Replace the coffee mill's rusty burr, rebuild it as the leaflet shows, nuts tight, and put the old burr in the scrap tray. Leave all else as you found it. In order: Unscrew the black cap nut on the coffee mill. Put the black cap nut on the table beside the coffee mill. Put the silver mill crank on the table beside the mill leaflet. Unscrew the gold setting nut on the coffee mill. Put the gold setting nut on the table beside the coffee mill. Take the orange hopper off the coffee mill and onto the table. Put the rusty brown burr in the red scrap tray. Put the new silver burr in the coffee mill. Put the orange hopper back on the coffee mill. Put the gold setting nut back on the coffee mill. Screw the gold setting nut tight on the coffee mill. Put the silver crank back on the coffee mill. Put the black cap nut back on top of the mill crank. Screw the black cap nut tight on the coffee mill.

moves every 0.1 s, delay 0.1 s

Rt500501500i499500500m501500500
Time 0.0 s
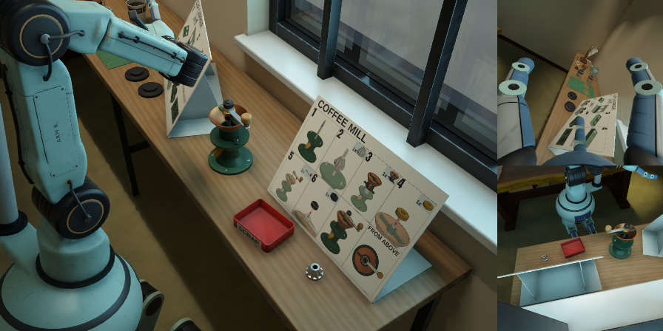C543 R430644535443507582582501557142t500418647i571541647m429541647e412593434

R502504502495501502500t500512500i490494500m510494500
R505511506487502506500
R509520509476503511500t500510499i491495499m509495499
R513528512467506516500t500507499i491495499m509495499
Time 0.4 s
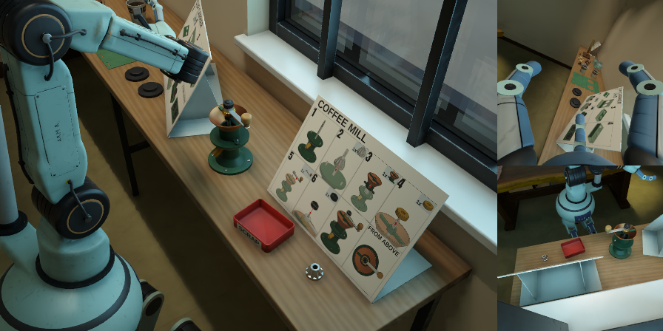C543 R431648536444514581583514555125t500429647i561535647m439535647e413593434

R517531511463510517500t500506500i490495500m510495500
R519530508462513516500t500505500i490494500m510494500
R521529505462517516500t500506500i489494500m511494500
R524528503463520515500t500507500i490494500m510494500
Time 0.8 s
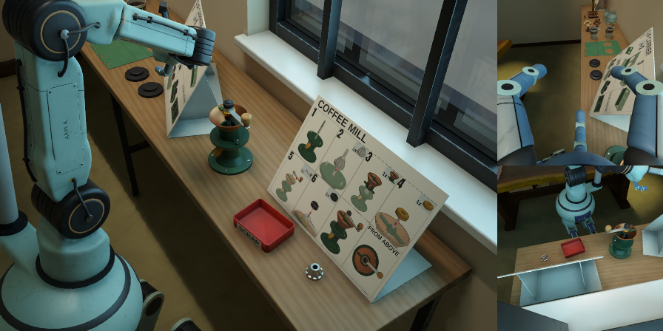C543 R439662540448544573579557521103t500437647i550529647m450529647e418594439

R526525501464522513500t500508500i490494500m510494500
R527523498465525511500t500509500i490494500m510494500
R528521496466528510500t500509500i491495500m509495500
R529518494468529508500t500509500i496498500m504497500
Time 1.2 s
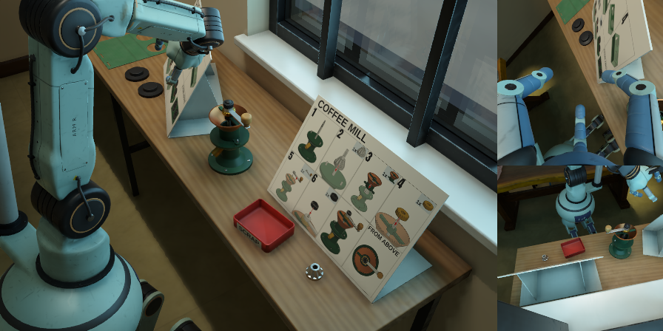C543 R451674540460571558564567462077t500447646i538522647m462522647e422595444

R532515492469531506500t500511500i497498500m503498500
R532512490470533504500t500501500i498499500m502499500
R533509488472535501500t500512498i482489495m518490495
R534505487474536499500t500505500i499499500m501499500
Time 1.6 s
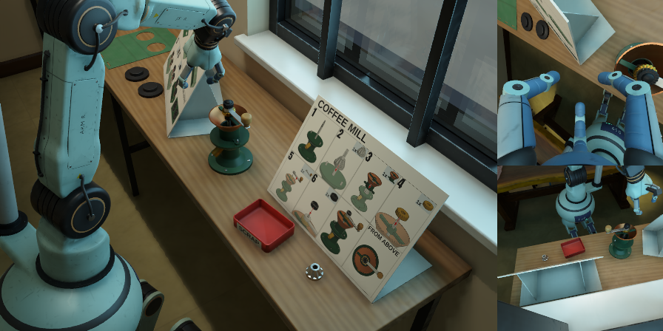C543 R465681535475590535527541413064t500456647i533519647m467519647e427597449

R534502485476537497500m497502501
R535499484477538494500
R530496487481532493500
R523495490486525494500
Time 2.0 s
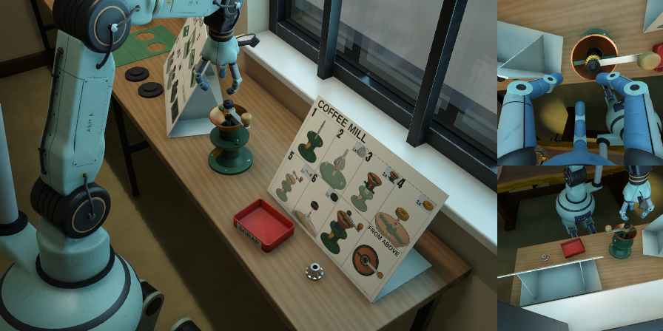C543 R482681528495600508472506404059t500462646i532518647m468519647e433601457

R514497493491515496500
R505498497496507498500
R500500500
hold
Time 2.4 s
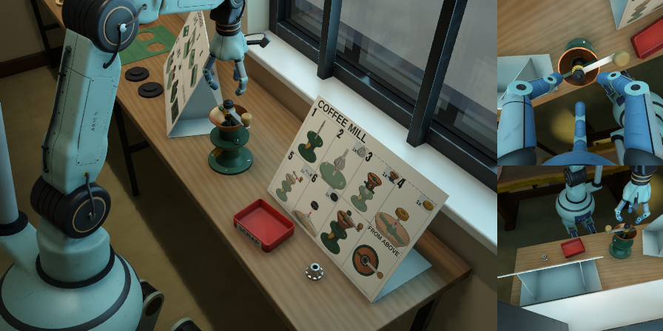C543 R486680526500600500458500409060t500462647i533518647m467519647e434602459

Rt500501500i499500500m501499500
R499505500t500505500i495498500m505497500
R497514501500499500500
R496522501t500505500i496497500m505497500
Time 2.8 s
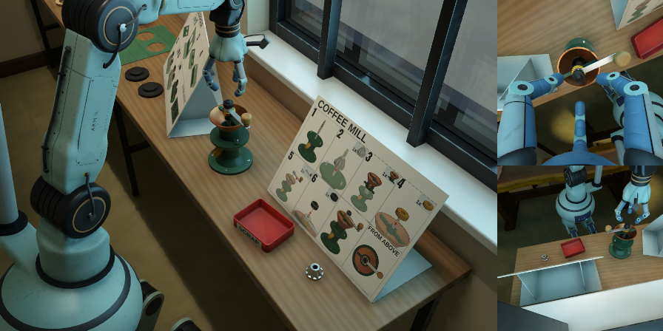C543 R486682526500600500459500409054t500465647i530518647m470517647e434602459

R497528501500499499500t500501500i498499500m502499500
R498527501500498499500t500506499i493496498m508495498
R499520500t500501500i498499500m502499500
R499512500t500507498i491495497m509495497
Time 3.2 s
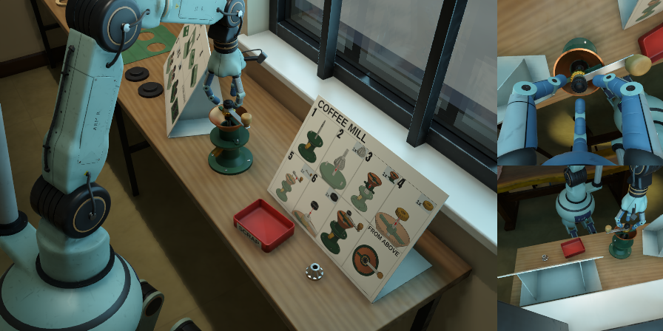C543 R485693526501600500461500408042t500470646i525514646m476514646e435603461

R499505500t500499501i502501501m497502501
R500501500t500499501
Rt500499501i502501501m498501501
Rt500505500i497498500m504498500
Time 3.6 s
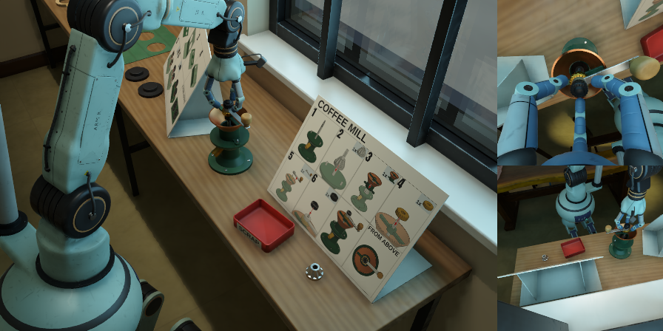C543 R485695526501600500461500408042t500470647i525514646m475515647e435603461

Ri496498500m504497500
Rt500505500i497498500m504498500
Rt500505500i497498500m504498500
Rt500505500i496498500m504498500
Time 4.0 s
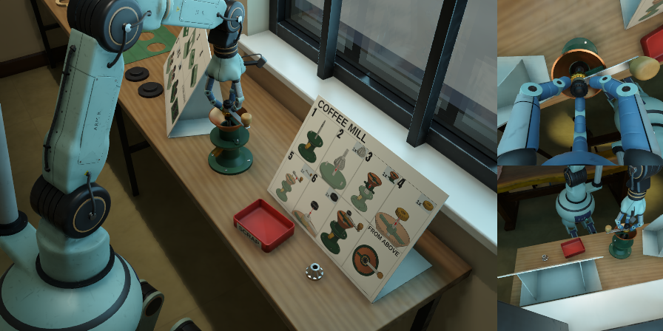C543 R485695526501600500461500408032t500476647i521512646m479512647e435603461

Rt500505500m504498500
Rt500499500i496498500m504497500
R500500500499500500500m500499500
Rt500499499i496498500
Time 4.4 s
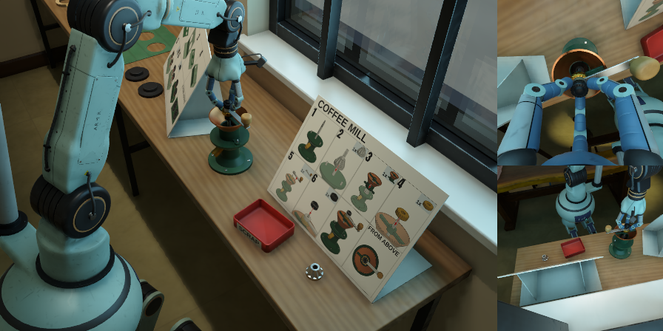C543 R485695526501600500461500408026t500478647i517510646m483510647e435603461

Rt500505498i496498498m506497497
Rt500511496i490494494m513493494
Ri490494494m513492494
Rt500512495i487493493m515491492
R500500500500486500500
R500500500500463500500
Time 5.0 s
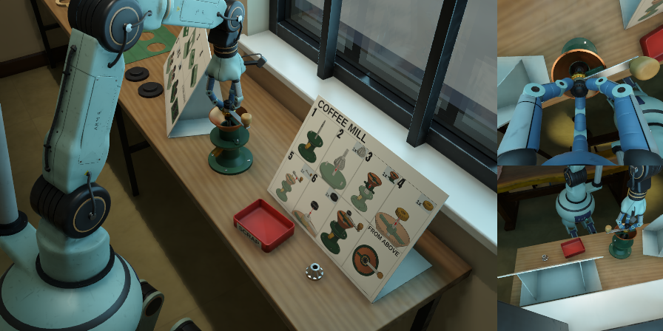C543 R485695526501600499461500408022t500480646i516509646m484510646e436603462

R500499500500449501500i487492493
R500499500500445501500t500512495i487491493m516492492
R499500500500446500500t500513494i485490491m518491490
R499500500500445500500t500515494i483489490m520489489
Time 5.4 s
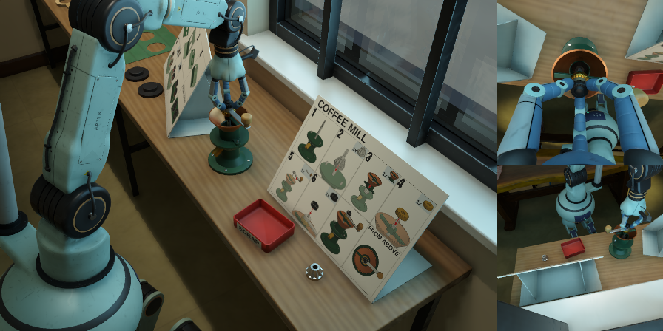C543 R485695527500600500526500404022t500480646i515510646m484509646e436603462

R499499500499445500500t500515493i482488489m521489488
R499499499499446500500t500515493
R499500499500446500500
R499500499500446500500
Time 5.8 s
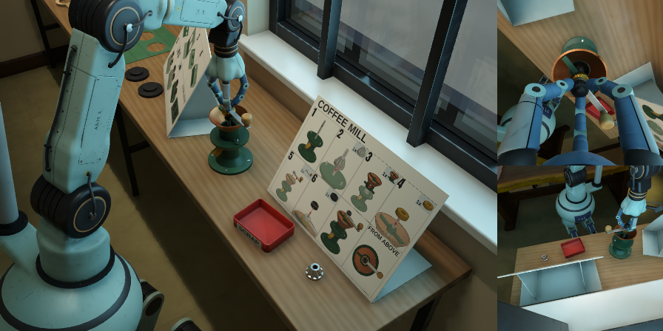C543 R485695527500600499589499455021t500481646i516510646m485510646e436603462

R499499499500445500500
R499499499499446501500
R499500499499444500500
R499500499500445500500
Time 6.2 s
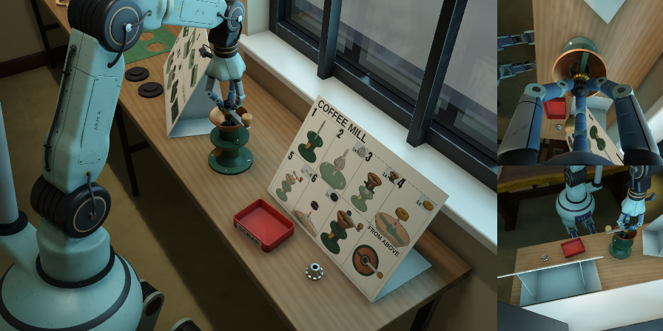C543 R485695527500600500594500534021t500481646i516510646m485510646e435603461

R499499499500445500500
R500500499499445500500
R500500499499445500500
R500499499499446500500
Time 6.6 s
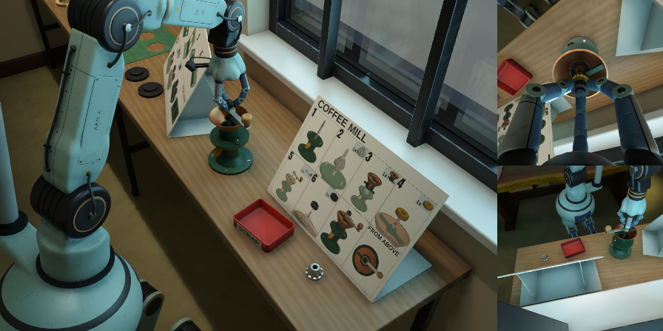C543 R485695527501600500537500593021t500481646i516510646m484510646e435603461

R500499499499445500500
R500500499499446500500
R500500499500445500500
R500500499500444500500i481489489
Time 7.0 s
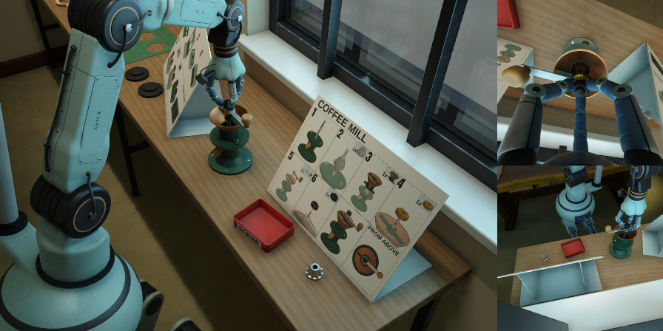C543 R485695527501600500458501591021t500481646i516510646m484510646e435603462

R500499500499445500500
R500499500499445500500
R500500500499445500500
R500500500500445500500
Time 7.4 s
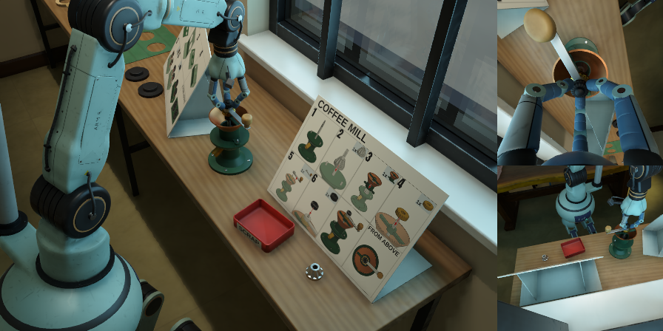C543 R485695527500600500405500530021t500481646i515510646m484510646e436603462

R500499500500445500500
R500499500500445500500i483489490m520490488
R500500500500461500500t500507497i491495496m510495495
R500500500500484500500t500499500i500501500m500500501
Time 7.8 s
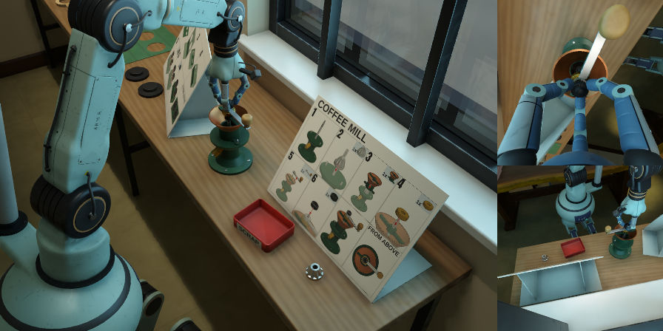C543 R485695527500600500414500449021t500481646i515510646m484510646e436603461

R500500500500512500500t500498500i502501500m498501500
R499500500500537500500t500496500i504502500m497502500
R500500500500550500500t500492500i507504500m492504499
R500500500500555500500t500491500i507503500m492504499
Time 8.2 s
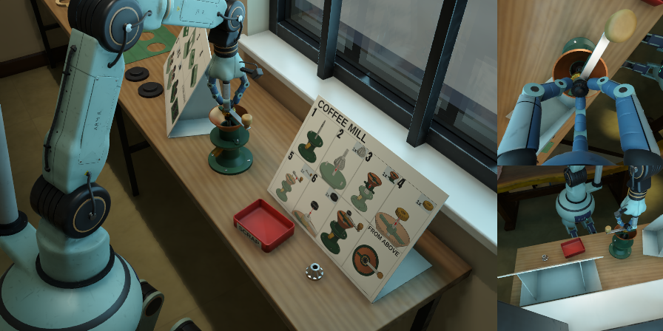C543 R485695527500600500409500459027t500478646i518512646m482511647e435603461

R500500500500556500500t500495500m495503500
R500500500500555500500t500499500m498501500
R500500500500556500500
R500500500500555500500
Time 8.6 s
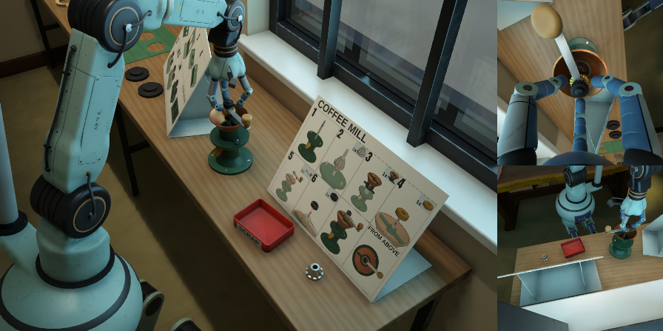C543 R485695527500600500409500541042t500470646i524514646m475515646e435603461

R500500500500555500500
R500500500500556500500
R500500500500555500500
R500500500501554500500
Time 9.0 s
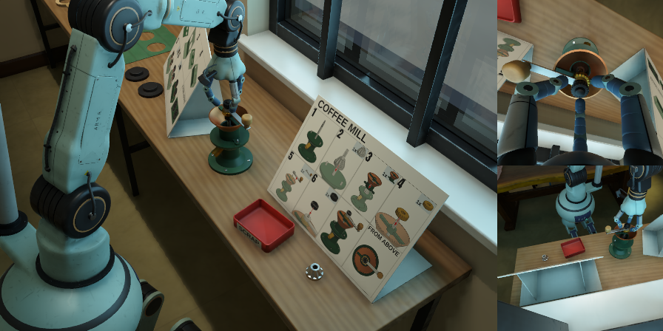C543 R485695527500600499470501595042t500471646i525515646m475515646e436603462

R500500500501555499500
R500500500500555500500
R500500500500555500500
R500500500500555500500
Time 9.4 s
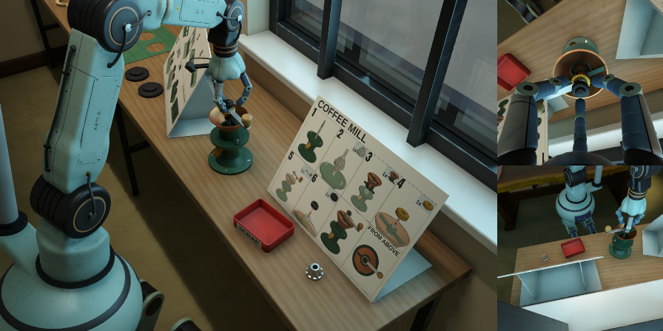C543 R484695527500600500549500587042t500471646i525515646m475515646e435603462

R500500500501555500500
R500500500501556500500
R500500500500554500500
R500500500500554500500
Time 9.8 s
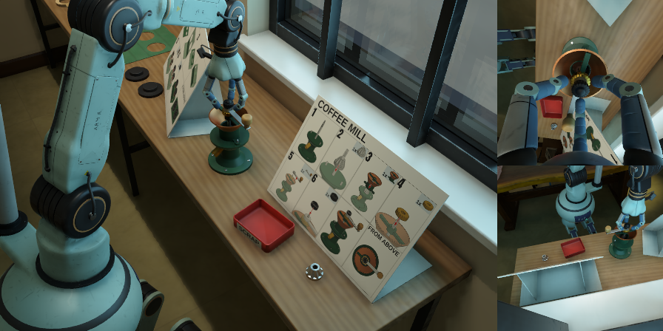C543 R485695527500600500599500511042t500471646i525515646m475515646e436603462

R500500500500555500500
R500500500500556499500
R500500500500555499500
R500500500501554500500
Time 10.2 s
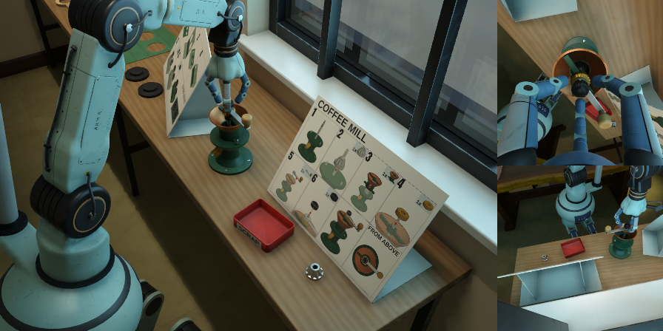C543 R485695527500600499581499441042t500471646i525515646m475515646e436603462

R500500500501556500500
R500500500500555500500
R500500500500548500500
R500500500500539500500
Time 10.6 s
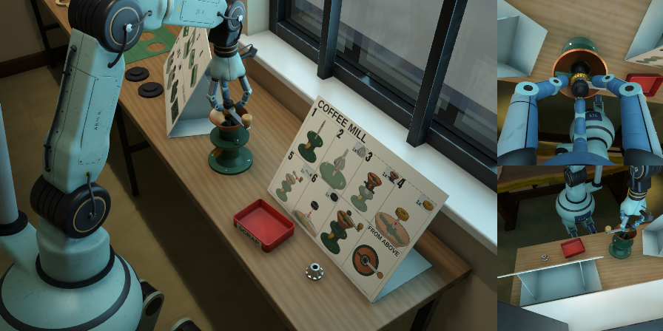C543 R485695527500600500511500401042t500471646i525515646m475515646e436603462

R500500500500526499500t500504500i497498500m504498500
R500500500500512499500
R499500500500503500500t500504500i497498500m504498500
R500500500500499500500t500504500i497498500m504498500
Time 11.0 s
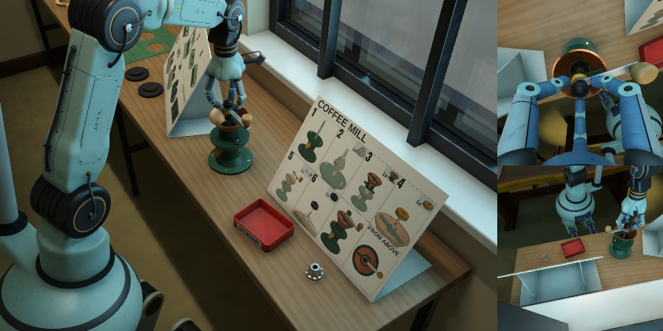C543 R485695527501600500471500404037t500474646i523513646m477513646e435603462

R500500500500498500500t500504500i497498500m504498500
Rt500504500i497498500m504497500
Rt500504500i497498500m504497500
Rt500504500i497498500m504497500
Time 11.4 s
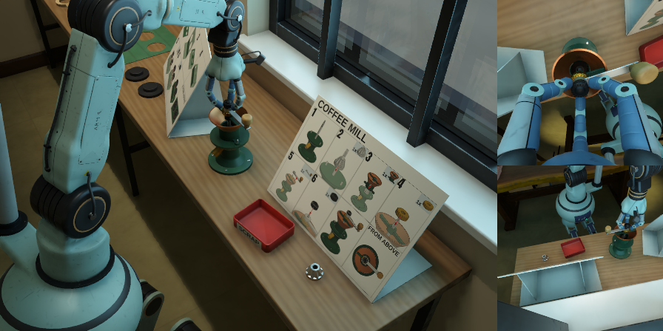C543 R485695527501600500472500404027t500478646i520511646m482511646e435603462

Rt500499500i497498500m500499500
R500500500500486500500t500501499i499499499m502499499
R500500500500464500500t500508497i491495496m510494495
R500500500500450500500t500514494i485491492m517491491
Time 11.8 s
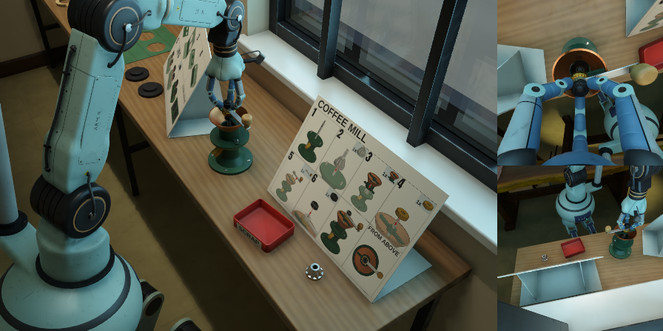C543 R485695527501600500488500401025t500479646i518511646m483509647e435603461

R500500500500448500500
R500500500499448500500t500513494i485490491m517491490
R500500500499446500500t500515493i483489490m519490489
R500500500500446501500i482488489m520489488
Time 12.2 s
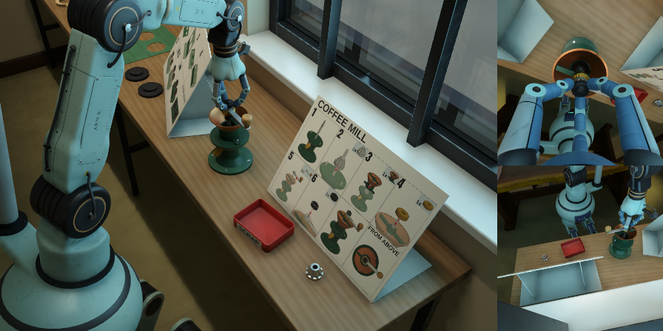C543 R484695527501600500554499416022t500481646i517510646m484509646e435603461

R500499500500446501500
R500500500500447500500
R500500500500446500500
R500499500499447500500
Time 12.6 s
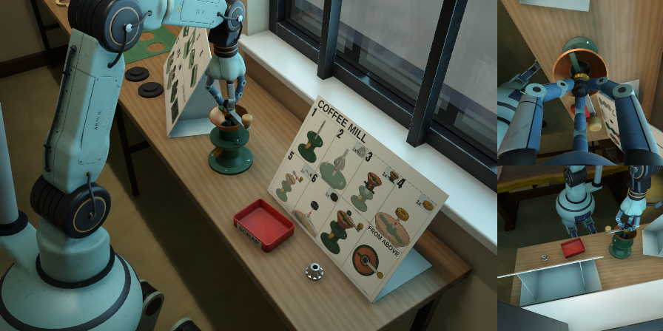C543 R485695527500600500598500482021t500481646i517510646m484509646e435603461

R500500500499446500500
R499500500500447500500
R499499500500446500500
R499500500499446500500
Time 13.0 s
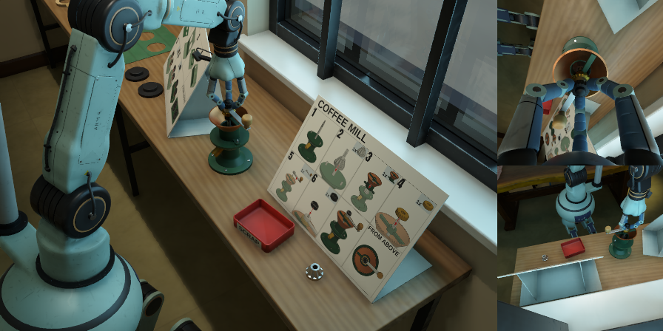C543 R485695527501600500581500559021t500481646i516510646m484509646e435603461

R499500500499447500500
R499499500500446501500
R499499500500447501500
R499500500499447500500
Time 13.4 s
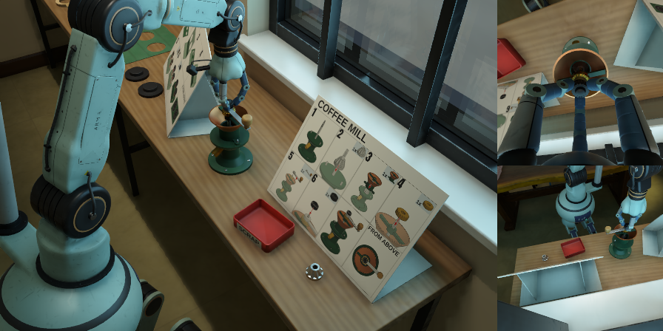C543 R485695527500600500512500599021t500481646i516510646m484509646e435603461

R499500500499447500500
R499500499500446500500
R499500499500445500500i483487490m521491489
R499499499499446500500
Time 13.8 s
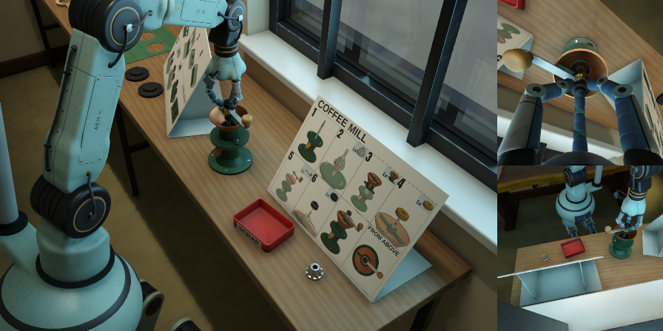C543 R485695527500600500437500578021t500481646i516510646m484509646e436603462

R499500499499446500500
R499500499500446500500
R499499499500446500500
R500500499499446500500
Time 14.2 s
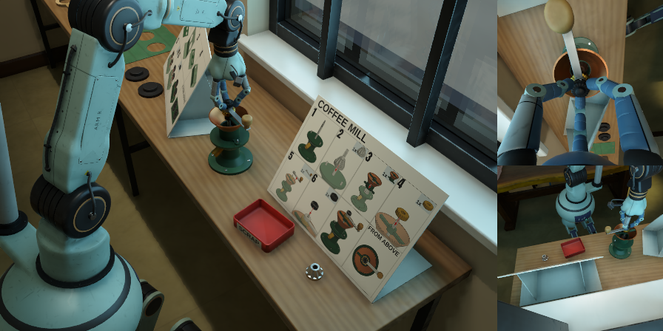C543 R485695527500600500400500507021t500481646i517509646m485509646e435603461

R500500499499447500500i483489490m519490489
R500500499500461500500t500507497i491494496m509495496
R500500499500484500500t500499500i499500500m499500500
R500500499500511500500t500498500i502501500m498501500
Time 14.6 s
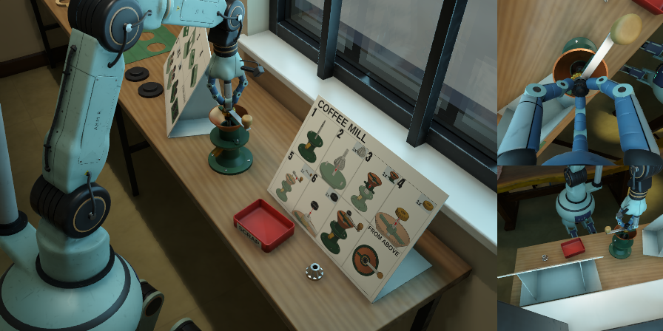C543 R485695527500600500420500440022t500481646i517509646m485509646e435603462

R500500499500537500500t500496500i504502500m497502500
R500500500500551500500t500492500i508505500m492505500
R500500500500554500500t500491500i506504501m491505500
R500500500500556500500t500495500m494503500
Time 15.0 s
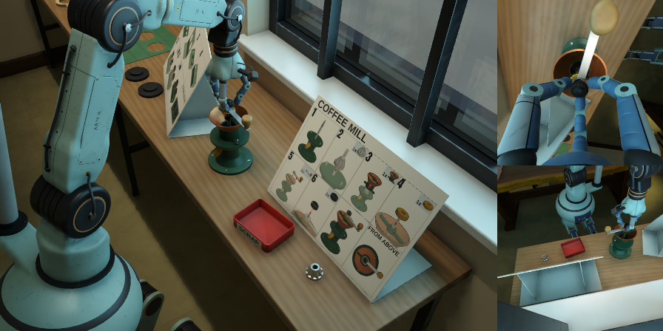C543 R485695527500600500402500479032t500475646i521512646m480512647e435603461

R500500500500555500500t500499500i501501500m498501500
R500500500500554500500
R500500500500554500500
R500500500501555499500
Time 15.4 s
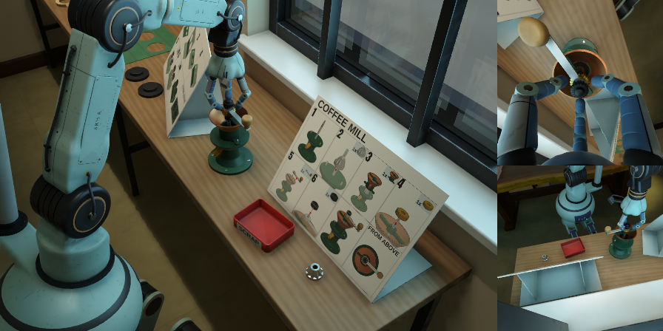C543 R485695527500600499419500559042t500471646i525514646m475515647e436603462

R500500500501555499500
R500500500500555500500
R500500501500555501500
R500500501501554500500
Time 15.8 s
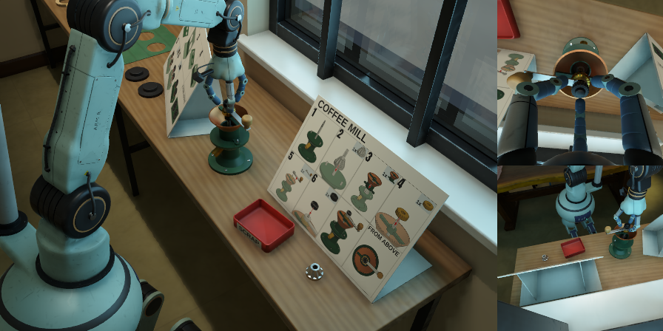C543 R484694526501600500490501599042t500471646i525514646m475515647e435603461

R500500500501555500500
R500500499500556500500
R501500500500556500500
R500500500500554500500
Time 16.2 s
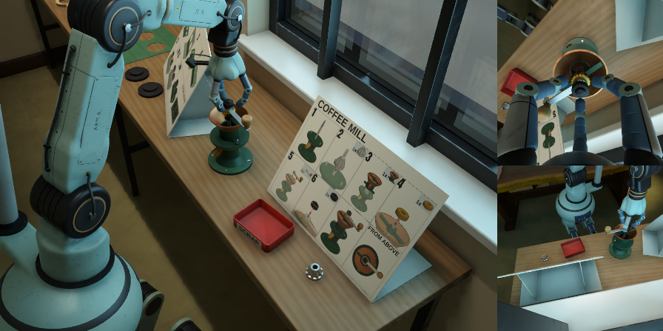C543 R485695527500600500567500574042t500471646i525514646m475515647e435603461

R500500500500555500500
R500500500501555500500
R500500500501556499500
R500500499500556500500
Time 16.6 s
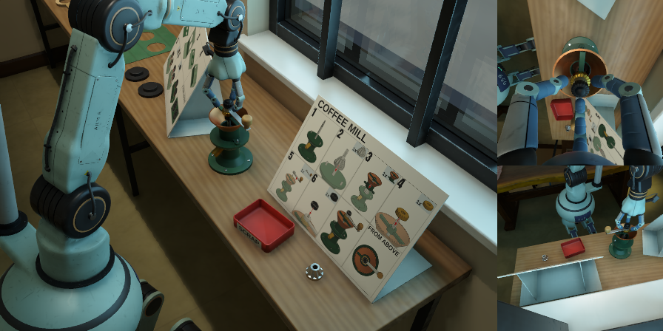C543 R485695527500600500600500502042t500471646i525514646m475515647e436603462

R500500500500555500500
R500500500500555500500
R499500500500554500500
R500500500501555499500
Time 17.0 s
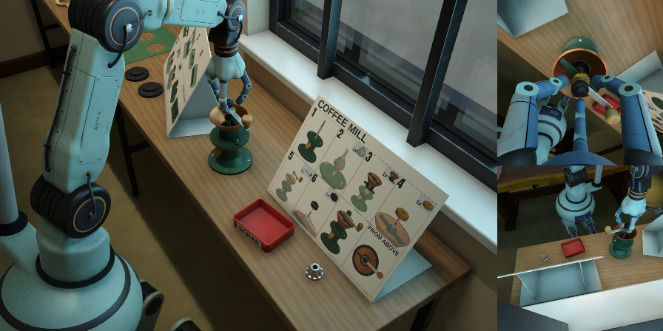C543 R485695527500600499568500427042t500471646i525514646m475515647e436603462

R500500500501555499500
R500500500500549500500
R500500500500539500500t500501500i499500500m501499500
R500500500500526500500t500505500i496498500m504497500
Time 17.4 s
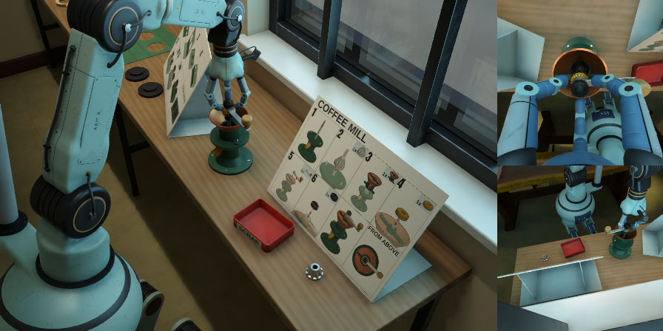C543 R485695527500600500487500401042t500471646i525514646m475515647e435603461

R500500500500512500500
Rt500505500i496498500m504498500
R500500500500499500500t500505500i496498500m505498500
Rt500505500i496498500m504498500
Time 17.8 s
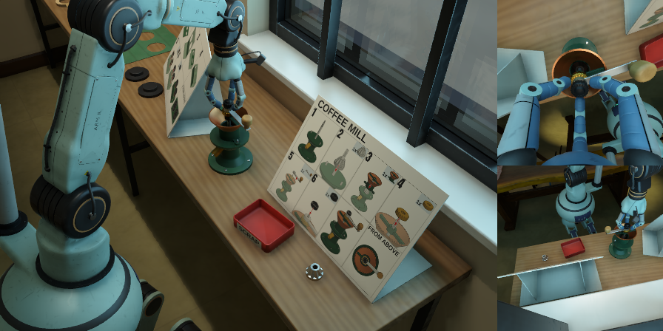C543 R485695527500600500470500404033t500476646i521512646m478512647e435603461

Rt500505500i496497500m504497500
Rt500499500i496497500m504497500
Rt500499500i500499500m502499500
Rt500508497i493496496m508496496
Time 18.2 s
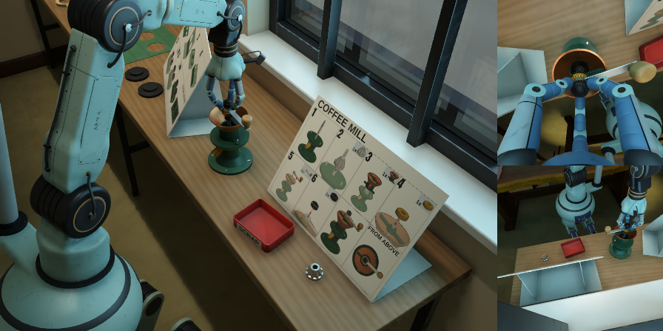C543 R485694527500600500472500404026t500478647i517510647m483510647e435603461

R500500501500486500500t500515494i486492492m514492492
R500500501500464500500
R500500500500450500500
R500500500500447500500i486490492m514491492
